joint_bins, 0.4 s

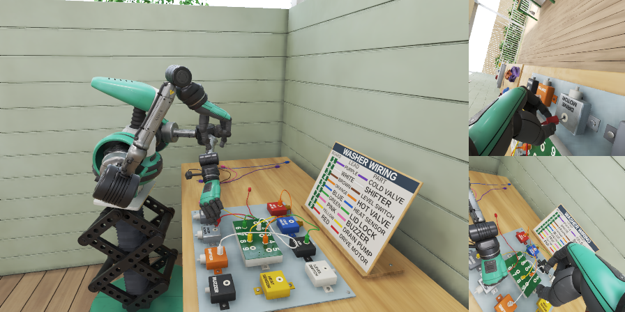R joints 100 73 -32 93 100 -110 -5, 417 -388 378, 1 0 -100, 85 52 1, 15, tips 15 26 125, 15 68 125, 7 44 74, -10 40 66, -21 39 59. L joints 102 -11 -94 77 85 -44 -25, 411 -311 77, 40 -13 -91, 32 95 1, 1, tips 16 -36 124, 17 -59 125, 7 -45 63, -10 -43 56, -22 -42 51. Torso joints 205. Base. Camera 465 -1147 594, 1 95 -32, 100 -1 0

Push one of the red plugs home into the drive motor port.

128 128 128 128 128 128 128 41 128 128 128 128 128 128 128 128 128 128 128 128 128 128 128 120 126 132 124 121 124 125 0 128 128 128 128 128 128 128 128 128 128 128 128 128 128 128 128 128 128 128
